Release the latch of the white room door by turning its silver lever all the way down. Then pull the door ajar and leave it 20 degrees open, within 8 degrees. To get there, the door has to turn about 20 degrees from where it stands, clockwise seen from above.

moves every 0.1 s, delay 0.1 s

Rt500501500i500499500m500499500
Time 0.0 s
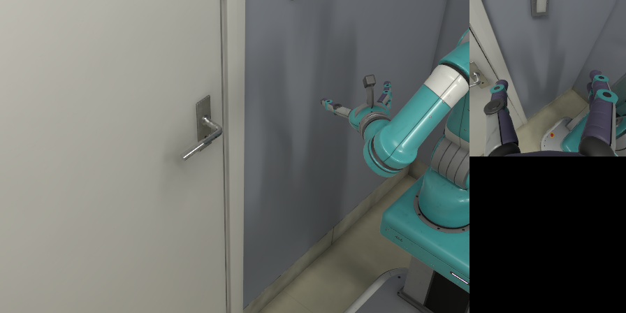C546 R558758537488529595598488516106t500437622i510562623m490562623e610723528

R497501501500498499500t500509500i500491500m500491500
R493502501500494498500t500512500i500488500m500488500
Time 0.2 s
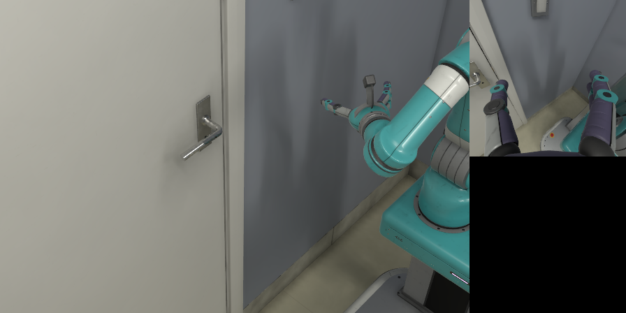C546 R558758537487529595598487517106t500437622i510561623m490561623e610723528

R488504501500491496500t500511499i500489499m500489499
R484505502500488494500t500508499i500490499m500490499
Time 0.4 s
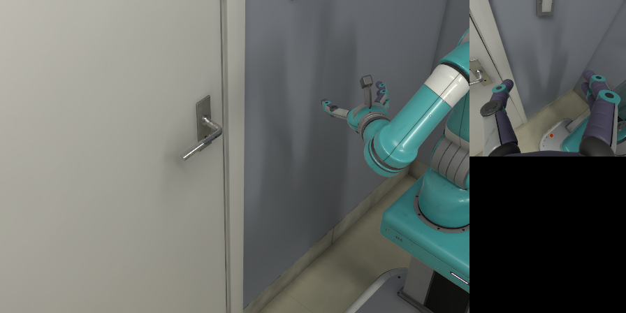C546 R556759538483529594596485522092t500446623i510552624m490552624e611723528

R481507502500485493500t500507500i500489500m500489500
R480508503500484493500t500506500i500488500m500488500
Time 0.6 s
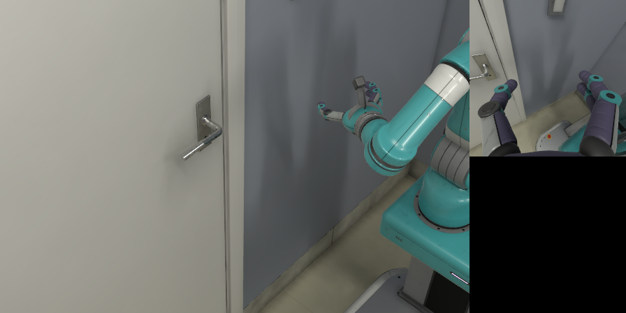C546 R552760538475530592593480531081t500451622i510547623m490547623e611723529

R479507503500483493500t500506500i500488500m500488500
R478507503500483492500t500507500i500488500m500488500
